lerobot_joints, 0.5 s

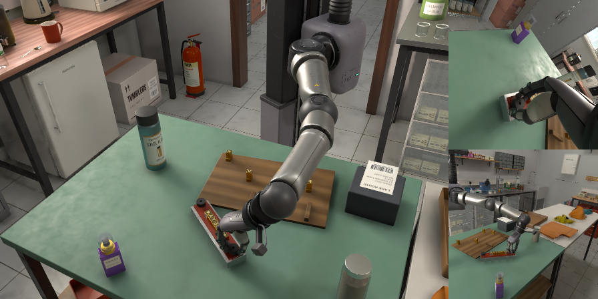R joints 87 35 -84 33 51 -85 90, 330 -657 41, 0 1 -100, -91 -41 0, 21, tips 14 21 105, 20 54 106, 5 55 106, -9 36 47. Torso joints 682. Base. Camera 800 -1007 749, -65 47 -59, 62 79 -5
{"j1.pos": 86.6, "j2.pos": 35.3, "j3.pos": -84.4, "j4.pos": 33.3, "j5.pos": 51.4, "j6.pos": -85.2, "j7.pos": 90.1, "grip.pos": 25, "thumb_x.pos": 13.7, "thumb_y.pos": 21.2, "thumb_z.pos": 104.8, "index_x.pos": 20.4, "index_y.pos": 53.7, "index_z.pos": 105.8, "middle_x.pos": 5.4, "middle_y.pos": 54.9, "middle_z.pos": 105.8, "ring_x.pos": -8.6, "ring_y.pos": 36.0, "ring_z.pos": 47.3, "t1.pos": 682.5, "forward.pos": 0.0, "left.pos": 0.0, "turn_left.pos": 0.0}

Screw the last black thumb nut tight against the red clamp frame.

{"j1.pos": 96.6, "j2.pos": 18.7, "j3.pos": -77.8, "j4.pos": 72.3, "j5.pos": 60.4, "j6.pos": -45.9, "j7.pos": 32.8, "grip.pos": 40, "thumb_x.pos": 12.6, "thumb_y.pos": 17.2, "thumb_z.pos": 104.8, "index_x.pos": 19.4, "index_y.pos": 62.4, "index_z.pos": 105.8, "middle_x.pos": 5.4, "middle_y.pos": 61.9, "middle_z.pos": 105.7, "ring_x.pos": -8.6, "ring_y.pos": 33.7, "ring_z.pos": 54.6, "t1.pos": 681.2, "forward.pos": -0.1, "left.pos": -0.1, "turn_left.pos": 0.0}
